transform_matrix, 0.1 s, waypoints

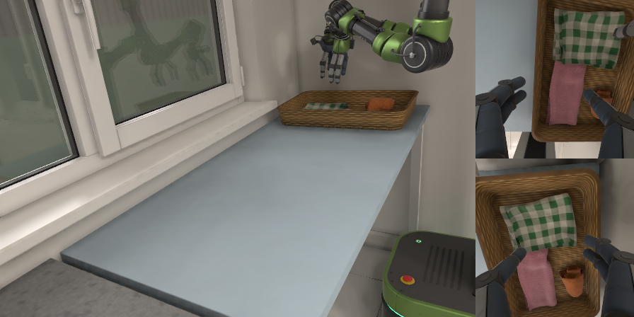R 540 -191 972, 16 -10 -98, -3 -99 10, 89, tips 0 -54 146, 12 52 147, -12 52 147. L 442 -42 978, 15 -7 -99, 1 -100 8, 89, tips 0 54 146, 12 -53 147, -12 -52 147. Base. Camera -16 1369 1231, 53 -77 -35, -84 -52 -12
right matrix: 0.986 -0.027 0.162 0.540 -0.010 -0.995 -0.103 -0.191 0.164 0.100 -0.981 0.972; gripper: 0.089; thumb: 0.000 -0.054 0.146; index: 0.012 0.052 0.147; middle: -0.012 0.052 0.147
left matrix: 0.988 0.010 0.154 0.442 0.022 -0.997 -0.074 -0.042 0.153 0.076 -0.985 0.978; gripper: 0.089; thumb: 0.000 0.054 0.146; index: 0.012 -0.053 0.147; middle: -0.012 -0.052 0.147
base: 0.000 0.000 0.000

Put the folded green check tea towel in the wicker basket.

right matrix: 0.984 -0.024 0.179 0.496 -0.009 -0.996 -0.084 -0.183 0.180 0.081 -0.980 0.982; index: 0.012 0.053 0.147; middle: -0.012 0.053 0.147
left matrix: 0.992 0.009 0.123 0.409 0.016 -0.998 -0.054 0.009 0.123 0.055 -0.991 0.985; middle: -0.012 -0.053 0.147
